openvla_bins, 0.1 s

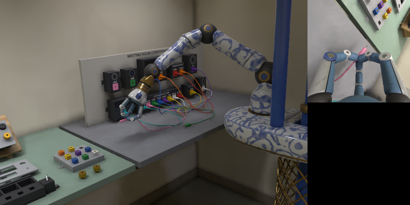R -127 77 1362, -48 87 -8, -80 -40 46, 1, tips 0 -10 133, 5 3 129, -9 6 133. Base. Camera 526, -5 -96 -26

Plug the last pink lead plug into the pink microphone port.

129 121 135 128 141 133 0 128 129 128 127 127 127 129 128 127 128 128 128
